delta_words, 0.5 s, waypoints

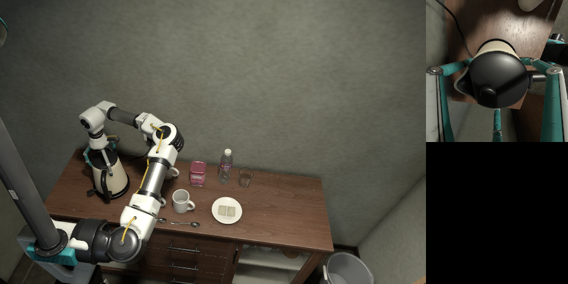R -443 1117 900, 0 100 0, -44 0 -90, 117, tips 0 -66 199, 56 33 200, -55 32 200. Base. Camera 1289, 4 72 70, 100 -6 0

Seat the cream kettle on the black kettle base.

R down 2 near 2 tipaway 0 close 15t500540496i456469491m545468490 B500500500
